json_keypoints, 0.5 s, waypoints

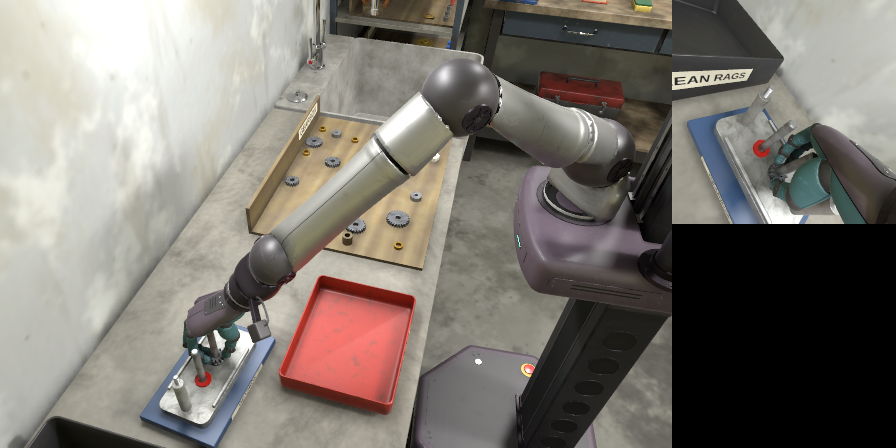R 652 344 913, 1 0 -100, 95 32 1, 17, tips 15 29 124, 24 62 125, 6 62 125, -10 43 56, -22 41 51. Base. Camera 357 810 1697, 13 -72 -68, -98 -20 1
{"arm": {"points": [650.1, 343.5, 1033.0, 634.1, 337.6, 912.7, 669.5, 349.6, 913.2], "thumb": [14.8, 29.5, 124.1], "index": [23.6, 62.1, 125.2], "middle": [6.1, 61.7, 125.1], "ring": [-10.2, 42.6, 55.6], "little": [-21.9, 41.4, 51.0]}, "base": [0.0, 0.0, 0.000]}

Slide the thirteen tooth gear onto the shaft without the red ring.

{"arm": {"points": [649.9, 343.2, 1058.2, 614.8, 330.9, 937.7, 688.2, 355.8, 938.8], "thumb": [14.7, 7.4, 124.2], "index": [23.6, 85.2, 125.2], "middle": [5.5, 85.1, 125.0], "ring": [-10.2, 42.1, 58.6], "little": [-21.9, 40.9, 54.0]}, "base": [-0.2, 0.0, 0.000]}
